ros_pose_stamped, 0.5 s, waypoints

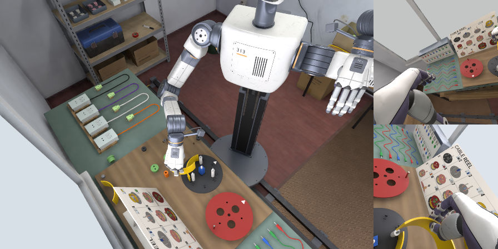R 535 -134 195, 0 -1 -100, 93 36 0, 0, tips 15 40 124, 24 52 125, 5 53 125, -10 43 56, -22 42 51. L 250 300 569, 0 0 -100, -100 0 0, 96, tips 15 12 123, 21 -106 124, 4 -106 125, -13 -107 122, -28 -104 102. Base. Camera 908 164 1177, -49 -32 -81, -46 89 -7
right_pose: {position: {x: 0.5351, y: -0.1340, z: 0.1947}, orientation: {x: 0.567, y: 0.824, z: -0.002, w: 0.004}}
right_gripper: {position: 0.0000}
right_thumb: {thumb_x: 0.0147, thumb_y: 0.0399, thumb_z: 0.1236}
right_index: {index_x: 0.0240, index_y: 0.0518, index_z: 0.1250}
right_middle: {middle_x: 0.0054, middle_y: 0.0530, middle_z: 0.1246}
right_ring: {ring_x: -0.0104, ring_y: 0.0433, ring_z: 0.0556}
right_little: {little_x: -0.0220, little_y: 0.0419, little_z: 0.0510}
left_pose: {position: {x: 0.2499, y: 0.2998, z: 0.5685}, orientation: {x: 0.707, y: -0.707, z: 0.000, w: 0.000}}
left_gripper: {position: 0.0960}
left_thumb: {thumb_x: 0.0151, thumb_y: 0.0120, thumb_z: 0.1231}
left_index: {index_x: 0.0211, index_y: -0.1057, index_z: 0.1242}
left_middle: {middle_x: 0.0040, middle_y: -0.1062, middle_z: 0.1253}
left_ring: {ring_x: -0.0125, ring_y: -0.1069, ring_z: 0.1215}
left_little: {little_x: -0.0281, little_y: -0.1044, little_z: 0.1022}
base: {forward: 0.0000, left: 0.0000, turn_left: 0.000}

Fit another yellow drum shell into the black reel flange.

right_pose: {position: {x: 0.4993, y: -0.0424, z: 0.1921}, orientation: {x: 0.460, y: 0.888, z: 0.000, w: 0.000}}
right_thumb: {thumb_x: 0.0173, thumb_y: 0.0588, thumb_z: 0.1157}
right_index: {index_x: 0.0212, index_y: 0.0419, index_z: 0.1209}
right_middle: {middle_x: 0.0054, middle_y: 0.0448, middle_z: 0.1204}
right_ring: {ring_x: -0.0102, ring_y: 0.0428, ring_z: 0.0558}
right_little: {little_x: -0.0213, little_y: 0.0410, little_z: 0.0509}
left_pose: {position: {x: 0.2497, y: 0.3002, z: 0.5683}, orientation: {x: 0.707, y: -0.707, z: 0.000, w: 0.000}}
